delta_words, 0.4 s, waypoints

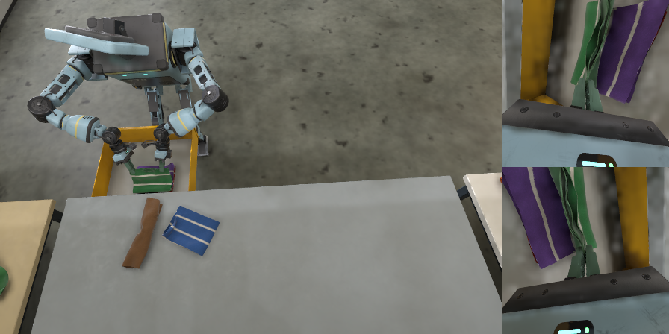R -673 1256 621, 25 81 -54, 2 -56 -83, 5. L -522 1257 629, -22 81 -55, -3 56 83, 4. Base. Camera 2000, -4 89 45, 100 5 0

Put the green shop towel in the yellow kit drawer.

R left 2 down 37 away 37 tipnear 5 open 2 L left 2 down 36 away 37 tipnear 5 close 2
